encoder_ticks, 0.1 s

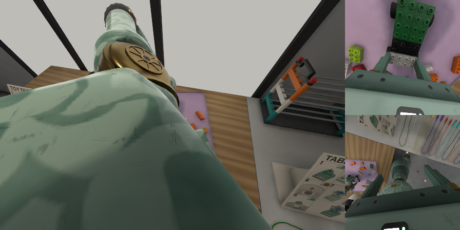R joints 128 34 -97 105 -98 116 -148, 391 -130 521, 0 0 -100, 0 -100 0, 110. L joints 57 93 -117 105 75 -34 -73, 172 522 57, 0 0 -100, 96 -29 0, 62. Torso joints 418. Base. Head 73 55. Camera 62 69 684, 17 55 -82, 96 -29 0
3508,2433,942,3242,933,3373,360,110,2698,3109,719,3243,2899,1661,1217,62,418,0,0,2048,2880,2675

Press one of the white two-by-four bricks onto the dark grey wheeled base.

3507,2431,942,3241,933,3373,360,110,2694,3101,716,3235,2897,1669,1218,51,418,0,0,2048,2880,2675
